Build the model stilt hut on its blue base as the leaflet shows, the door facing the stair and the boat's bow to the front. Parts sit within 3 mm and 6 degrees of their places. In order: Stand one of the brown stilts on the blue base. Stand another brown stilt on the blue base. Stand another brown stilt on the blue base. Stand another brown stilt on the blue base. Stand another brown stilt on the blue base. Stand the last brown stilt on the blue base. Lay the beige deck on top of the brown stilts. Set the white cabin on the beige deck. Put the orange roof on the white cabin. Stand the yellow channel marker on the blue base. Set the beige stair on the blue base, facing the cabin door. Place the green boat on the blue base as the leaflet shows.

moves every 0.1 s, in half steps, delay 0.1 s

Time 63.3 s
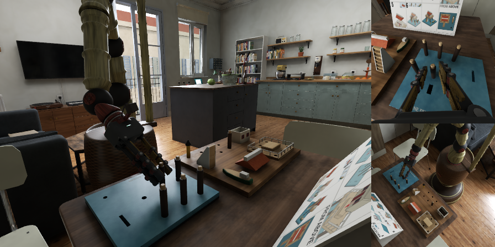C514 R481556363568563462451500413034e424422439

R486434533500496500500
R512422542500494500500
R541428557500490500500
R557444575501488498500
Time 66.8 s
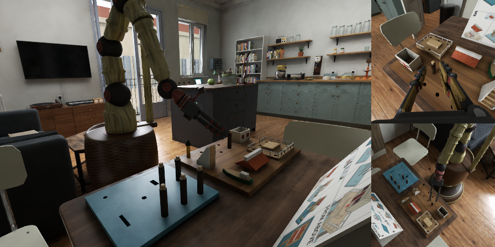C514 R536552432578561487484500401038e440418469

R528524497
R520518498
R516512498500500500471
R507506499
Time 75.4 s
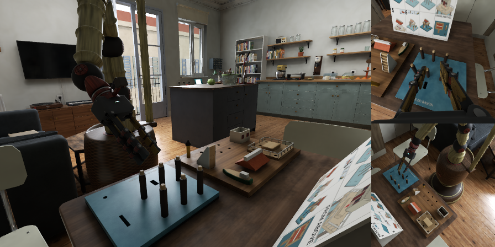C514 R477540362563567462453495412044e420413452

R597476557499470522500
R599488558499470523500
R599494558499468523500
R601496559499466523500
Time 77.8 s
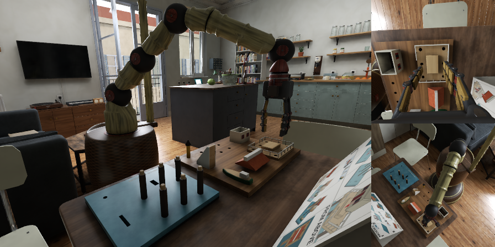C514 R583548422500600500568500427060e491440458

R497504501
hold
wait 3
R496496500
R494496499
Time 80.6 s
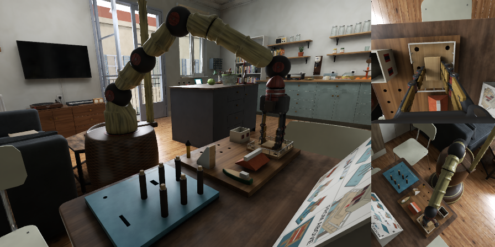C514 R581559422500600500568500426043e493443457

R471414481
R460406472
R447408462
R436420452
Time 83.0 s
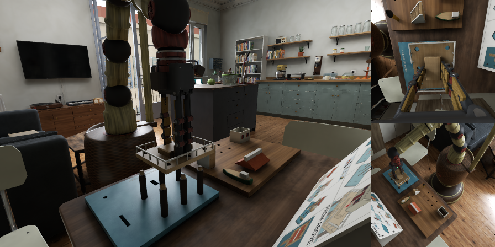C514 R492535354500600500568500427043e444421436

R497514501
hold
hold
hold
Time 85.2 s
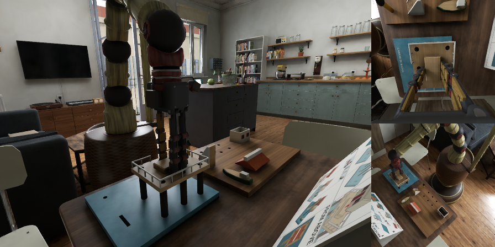C514 R490544354499600500568500427043e444423434

R497506501
hold
hold
hold
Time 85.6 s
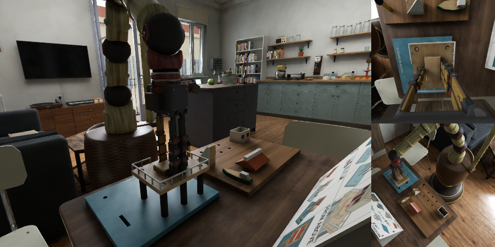C514 R490545354500600500568500427043e445423433

R499500502500500500514
hold
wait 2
R497498501
hold
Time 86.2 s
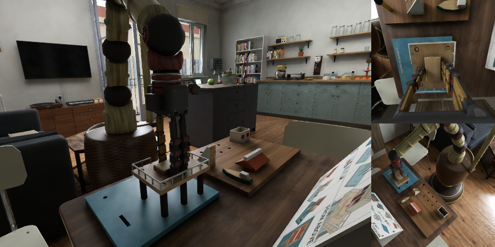C514 R490545354500600500568500427053e445424433

hold
hold
hold
hold
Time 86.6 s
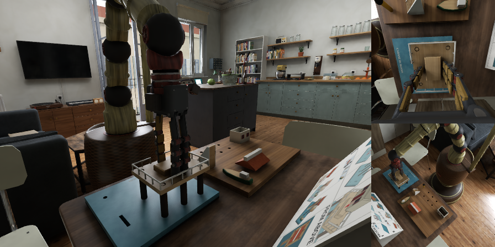C514 R489545354500600500568500427057e445424433

hold
R499484502
R499468502
R499450502
R500442504
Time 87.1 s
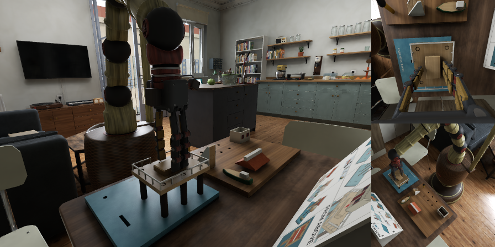C514 R490541354500600500568500427057e444423434

R510454517499502497500
R519474537499504493540
R533492560498508488540
R543494577499514482540
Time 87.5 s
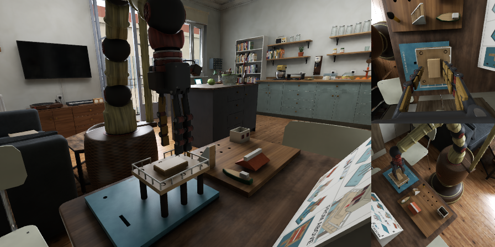C514 R493534358503600499567497426057e442419439

R551496589499520478540
R553494595499524473540
R555496596499528471500
R555496596500532470500
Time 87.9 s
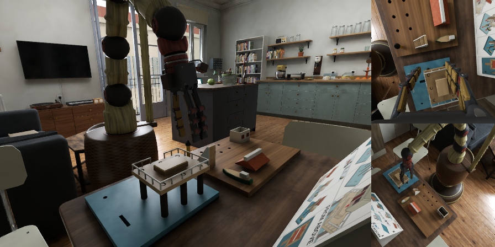C514 R503534377518598496554486417076e439414452

R555498596501536468500
R555496596502538466500
R555496596502540466500
R555496594504542467500
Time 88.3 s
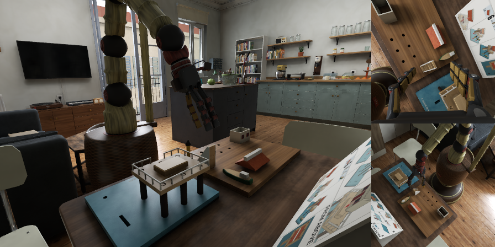C514 R515534396537592488527477406098e433409466

R555496594504544465500
R555494594506544466500
R553494595506546466500
R553494595507548464500
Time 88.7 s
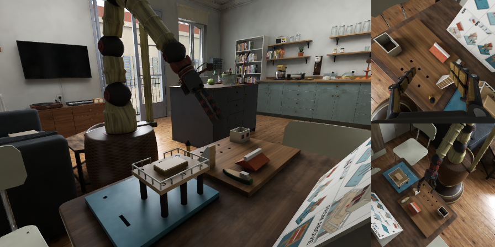C514 R527533415552582476491477403098e428407476

R553496595508550466500
R554492597508548466500
R556492596506544470500e534514521
R555494596504540471500e546518524
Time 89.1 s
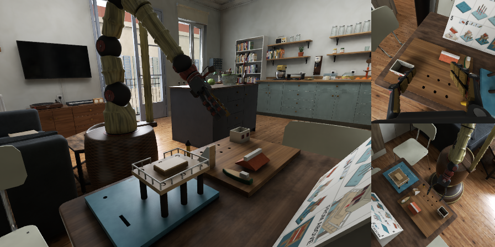C514 R538533434558570459453487413098e429408482

R552504592504536476500
R549516589502532479500
R543526577502526486500
R534536563500518491500
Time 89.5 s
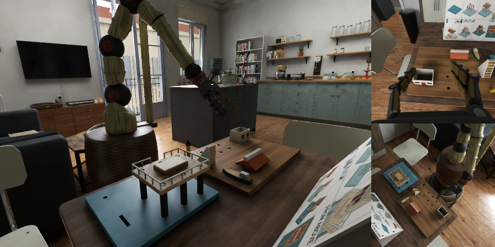C514 R549536453556562445431498428098e441412488

R522542534500510496500
R513544510
R506538496
R503530493
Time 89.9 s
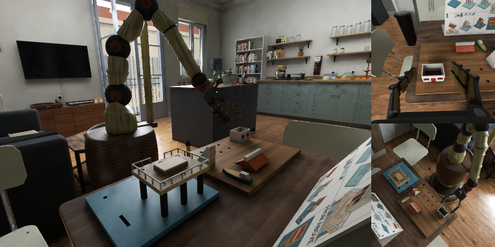C514 R554545459553560440426500433098e455418493

hold
R500502500
hold
hold
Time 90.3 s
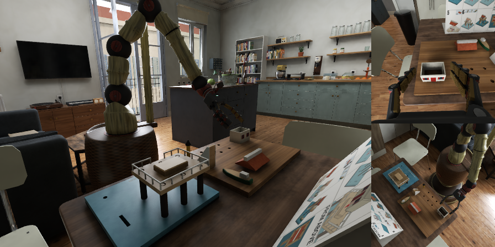C514 R555548458554560441426500433098e459420493

hold
hold
hold
hold
hold
R496496500
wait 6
R502504494
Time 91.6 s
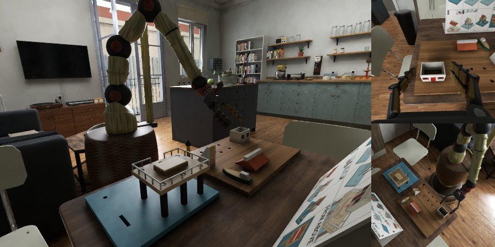C514 R555548458554560441426500432098e459420493

R508514491
R514528487
R518536484500498500500
R516538483
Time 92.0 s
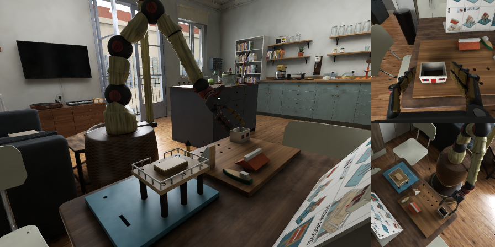C514 R557553456554560441426500432098e463422492

R510534487
R506526492
R505518493501500498478
R502508494
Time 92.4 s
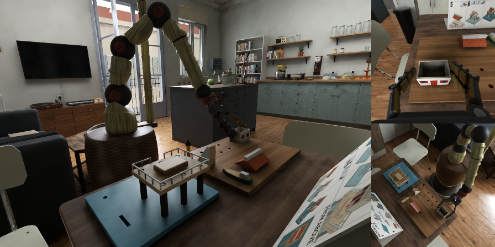C514 R560560454554560441427500432098e469427491

R499502497
hold
hold
hold
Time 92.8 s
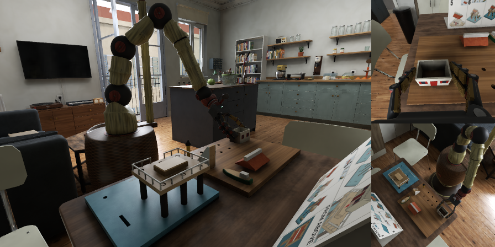C514 R560561453554560442427500432093e471428491

hold
hold
hold
R497484501500500500494
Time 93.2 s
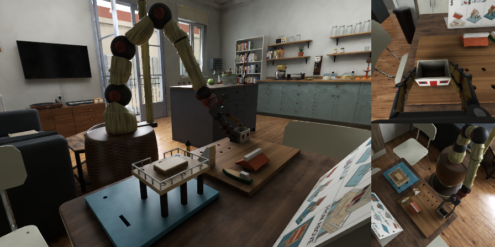C514 R560561453554560442427500432081e471428491

R496468498
R492444492502500501500
R484430482503500503500
R473414467505500504500
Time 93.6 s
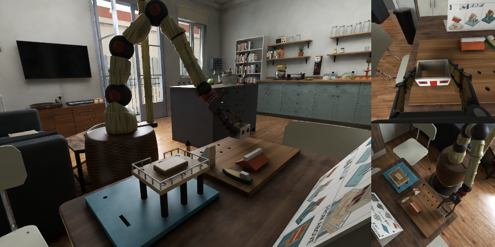C514 R560554452554561442427500432081e466425490

R462410451505500504500
R453416436506500507500
R445432426508502508500
R438454417508502508500
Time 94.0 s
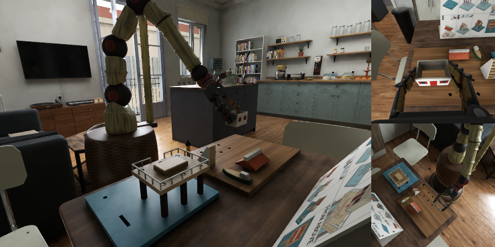C514 R552537441552565445427500431081e449414486

R434470410508502508500
R430484409508502508500
R431492407507502509500
R429498406507502509500
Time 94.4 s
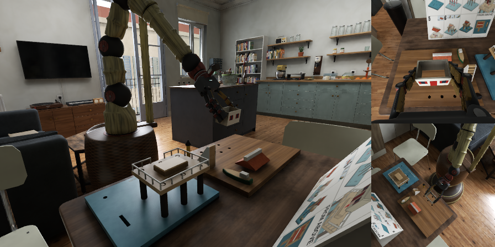C514 R538532423548571450427501432081e435409481

R431498407506502507500
R431498407501502503500
R431496407494500498500
R434496415492500494500
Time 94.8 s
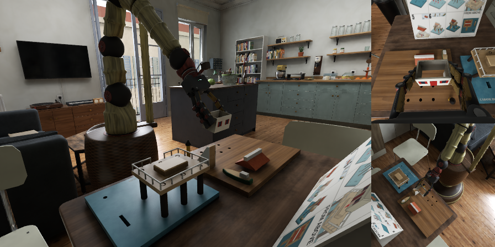C514 R525532404546575452427501432081e430408478

R439494424490502493500
R442496427492502494500
R444498423492502494500
R441498420492502492500
